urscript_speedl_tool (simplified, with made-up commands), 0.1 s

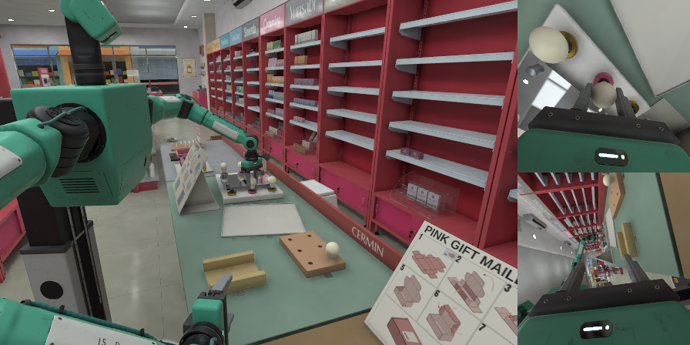R -72 435 523, 18 16 97, 1 99 -16, 74. L -42 530 1488, 0 100 0, -65 0 -76, 43. Base. Camera 618, -1 30 95, 100 2 0

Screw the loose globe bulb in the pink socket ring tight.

right: speedl(in_tool([0.000, 0.000, 0.000, 0.00, 0.00, 0.00]), a=5)
right: rq_move(83)
left: speedl(in_tool([0.000, 0.000, 0.000, 0.00, 0.01, 2.11]), a=5)
left: rq_move(166)
set_base([0.000, 0.000, 0.00])
